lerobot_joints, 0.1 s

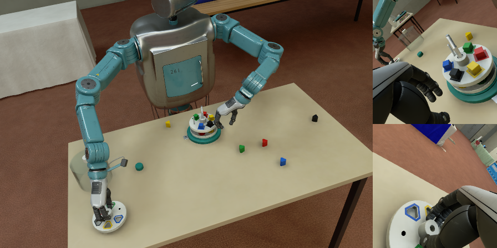R joints 100 49 -114 50 81 -40 42, 672 -519 40, 0 0 -100, 88 -48 0, 22, tips 16 27 124, 25 64 125, 7 64 126. L joints 86 25 -74 80 105 -73 -46, 513 38 102, -9 0 -100, 13 99 -1, 29, tips 15 -25 124, 24 -69 125, 6 -69 125. Torso joints 235. Base. Camera 1399 -414 941, -74 23 -64, 38 92 -10
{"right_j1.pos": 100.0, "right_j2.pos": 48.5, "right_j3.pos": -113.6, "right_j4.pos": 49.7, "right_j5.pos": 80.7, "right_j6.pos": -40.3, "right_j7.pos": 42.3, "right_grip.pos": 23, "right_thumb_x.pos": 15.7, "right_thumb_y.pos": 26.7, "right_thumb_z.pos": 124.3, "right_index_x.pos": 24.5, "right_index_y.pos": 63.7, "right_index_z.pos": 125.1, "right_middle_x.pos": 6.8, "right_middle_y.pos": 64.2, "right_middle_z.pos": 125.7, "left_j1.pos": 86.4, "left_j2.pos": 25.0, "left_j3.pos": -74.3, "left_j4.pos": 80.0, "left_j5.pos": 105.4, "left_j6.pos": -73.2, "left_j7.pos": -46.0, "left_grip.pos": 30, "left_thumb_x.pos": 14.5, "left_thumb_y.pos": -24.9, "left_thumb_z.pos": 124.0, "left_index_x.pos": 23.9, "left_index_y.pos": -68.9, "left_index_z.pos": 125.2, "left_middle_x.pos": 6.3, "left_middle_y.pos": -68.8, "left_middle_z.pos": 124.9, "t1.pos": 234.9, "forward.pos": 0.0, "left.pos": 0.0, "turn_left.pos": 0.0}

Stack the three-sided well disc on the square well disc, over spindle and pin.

{"right_j1.pos": 103.6, "right_j2.pos": 52.7, "right_j3.pos": -112.5, "right_j4.pos": 57.3, "right_j5.pos": 81.0, "right_j6.pos": -41.6, "right_j7.pos": 36.7, "right_grip.pos": 8, "right_thumb_x.pos": 17.6, "right_thumb_y.pos": 49.2, "right_thumb_z.pos": 117.3, "right_index_x.pos": 22.4, "right_index_y.pos": 53.8, "right_index_z.pos": 122.1, "right_middle_x.pos": 5.7, "right_middle_y.pos": 52.2, "right_middle_z.pos": 120.7, "left_j1.pos": 85.3, "left_j2.pos": 29.8, "left_j3.pos": -74.4, "left_j4.pos": 80.9, "left_j5.pos": 102.4, "left_j6.pos": -68.8, "left_j7.pos": -42.2, "left_grip.pos": 30, "left_thumb_x.pos": 14.6, "left_thumb_y.pos": -24.6, "left_thumb_z.pos": 124.0, "left_index_x.pos": 23.8, "left_index_y.pos": -69.0, "left_index_z.pos": 125.1, "left_middle_x.pos": 6.3, "left_middle_y.pos": -68.6, "left_middle_z.pos": 124.9, "t1.pos": 234.9, "forward.pos": 0.0, "left.pos": 0.1, "turn_left.pos": 0.0}
